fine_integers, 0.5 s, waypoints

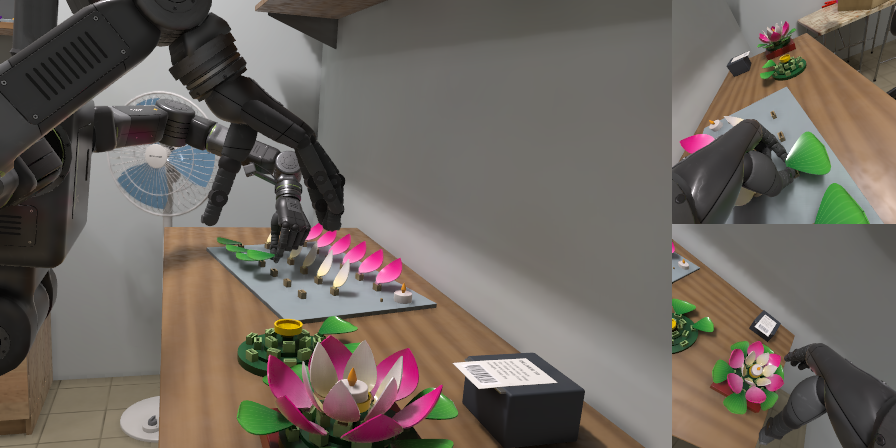R 329 -462 302, 0 0 -100, 100 0 0, 96, tips 15 -12 123, 21 106 124, 4 106 125, -13 107 122, -28 104 102. L 462 276 57, -25 -6 -97, -21 98 0, 2, tips 15 -34 123, 16 -57 125, 7 -45 62, -10 -43 56, -22 -42 51. Base. Camera 233 -1069 425, 26 94 -21, 97 -25 6
32902,-46169,30225,-22198,-22204,32,9600,1497,-1205,12306,2111,10565,12424,395,10632,12532,-1254,10668,12163,-2815,10436,10223,46201,27630,5725,3045,-28644,418,157,1535,-3443,12338,1606,-5661,12474,691,-4539,6225,-1003,-4292,5582,-2168,-4154,5097,0,0,0

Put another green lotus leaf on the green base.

32897,-46136,30257,-22200,-22203,32,9600,1492,-1200,12307,2112,10562,12425,393,10631,12533,-1256,10666,12164,-2816,10434,10224,45730,25360,7992,2410,-28771,364,0,1737,-4643,11938,1806,-4560,12074,689,-4547,6225,-1019,-4318,5549,-2127,-4153,5097,0,2,1
